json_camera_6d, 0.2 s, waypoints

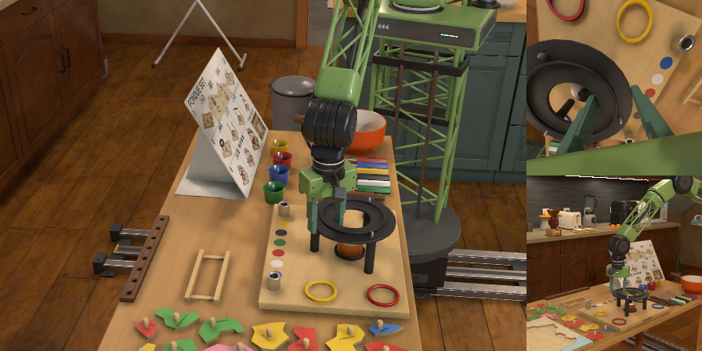R 132 107 1404, 1 87 50, -90 22 -37, 54. Base. Camera 885, 0 -87 -49
{"arm": {"position": [0.132, 0.107, 1.404], "rotation": [0.428, 0.451, -0.784, -0.904, 0.220, -0.367], "gripper": 0.054}, "base": [0.000, 0.000, 0.000]}

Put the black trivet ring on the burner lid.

{"arm": {"position": [0.133, 0.107, 1.405], "rotation": [0.428, 0.451, -0.784, -0.904, 0.220, -0.367], "gripper": 0.064}, "base": [0.000, 0.000, 0.000]}
